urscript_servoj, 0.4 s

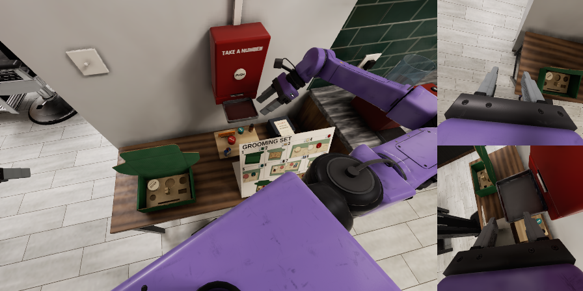R joints 81 107 93 110 106 81 -90, 403 -419 360, 25 59 -77, 88 -46 -7, 56. L joints 139 67 32 99 89 60 -15, 571 385 366, 40 -14 -91, -34 -94 0, 50. Torso joints 830. Base. Head -32 60. Camera 107 -36 830, 43 -27 -86, -53 -85 0
servoj([1.4072, 1.8615, 1.6268, 1.9209, 1.8470, 1.4087, -1.5741]) # right
rq_move(102) # right
servoj([2.4225, 1.1657, 0.5590, 1.7276, 1.5533, 1.0491, -0.2573]) # left
rq_move(119) # left
set_torso([0.830])
set_base([0.000, 0.000, 0.0000])
set_head([-0.5582, 1.0408])

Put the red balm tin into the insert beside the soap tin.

servoj([1.3648, 1.8840, 1.4797, 1.6253, 1.9105, 1.5031, -1.9898]) # right
servoj([2.4223, 1.1640, 0.5594, 1.7267, 1.5537, 1.0497, -0.2570]) # left
set_base([0.000, 0.000, -0.0002])
set_head([-0.5555, 1.0405])
